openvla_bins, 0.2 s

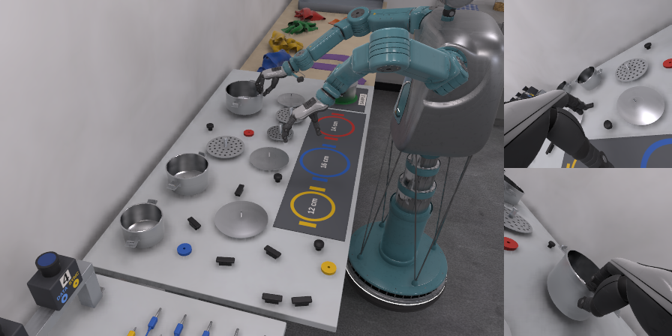R 46 -325 1882, -37 74 56, -93 -30 -22, 0, tips 14 38 124, 21 51 126, 4 54 125. L 164 -109 1431, 0 80 60, 97 -15 20, 96, tips 15 12 123, 21 -106 124, 4 -106 125. Base. Camera 1796, 0 -80 -60

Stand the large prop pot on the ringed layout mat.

151 113 121 128 123 122 0 129 130 127 128 127 127 128 127 127 128 128 128 128 128 128 255 128 128 128 128 128 128 128 128 128 128 128 128
